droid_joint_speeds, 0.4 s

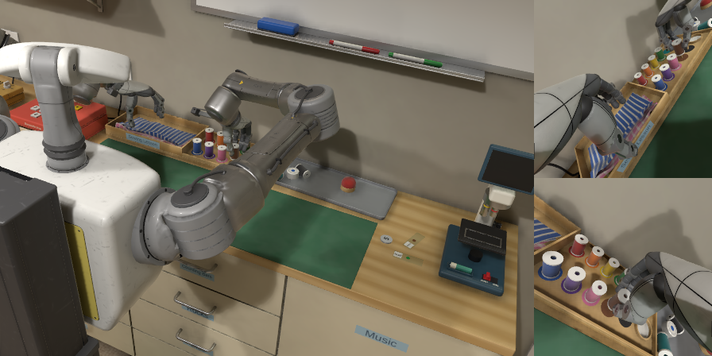R joints 96 34 -90 81 -117 63 -103, 711 7 66, 5 0 -100, 100 0 5, 20, tips 15 32 134, 25 68 135, 7 69 135, -11 63 131. L joints 105 81 -124 119 48 -19 62, 656 288 118, 12 -6 -99, -88 46 -14, 77, tips 11 -4 134, 25 -97 135, 6 -98 135, -12 -98 131. Torso joints 605. Base. Camera -465 -562 851, 77 30 -56, 40 -91 7

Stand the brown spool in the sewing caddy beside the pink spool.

[-0.03, -0.02, -0.01, -0.01, -0.03, -0.02, 0.02, 0.95, 0.000, 0.000, 0.000, 0.001, 0.003, 0.000, 0.000, 0.003, -0.001, 0.000, 0.000, 0.000, 0.00, 0.00, 0.00, 0.00, 0.00, 0.00, 0.00, 0.26, 0.000, 0.000, 0.000, 0.000, 0.000, 0.000, 0.000, 0.000, 0.000, 0.000, 0.000, 0.000, 0.000, 0.000, 0.000, 0.000]
